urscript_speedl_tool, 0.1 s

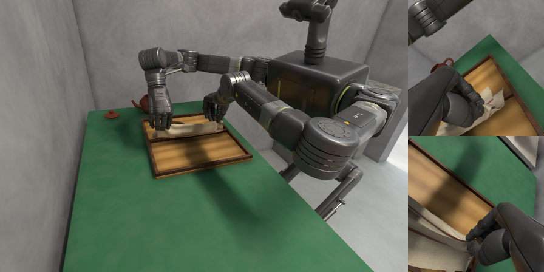R -116 375 687, -5 98 17, 34 18 -92, 0, tips 15 34 123, 23 46 124, 4 46 125, -12 47 122, -28 49 109. L 66 372 766, -6 98 16, 34 17 -92, 0, tips 14 -36 124, 20 -47 125, 4 -45 125, -12 -47 122, -28 -49 110. Base. Camera 466, 2 51 86, 100 -4 0

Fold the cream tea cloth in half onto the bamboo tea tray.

speedl(in_tool([-0.002, 0.108, 0.030, 0.18, -0.01, 0.01]), a=5) # right
rq_move(255) # right
set_thumb([0.000, 0.000, 0.000]) # right
set_index([0.000, 0.000, 0.000]) # right
set_middle([0.000, 0.000, 0.000]) # right
set_ring([0.000, 0.000, 0.000]) # right
set_little([0.000, 0.000, 0.000]) # right
speedl(in_tool([0.002, 0.113, 0.028, 0.16, 0.00, 0.00]), a=5) # left
rq_move(255) # left
set_thumb([0.000, 0.000, 0.000]) # left
set_index([0.000, 0.000, 0.000]) # left
set_middle([0.000, 0.000, 0.000]) # left
set_ring([0.000, 0.000, 0.000]) # left
set_little([0.000, 0.000, 0.000]) # left
set_base([0.000, 0.000, 0.00])
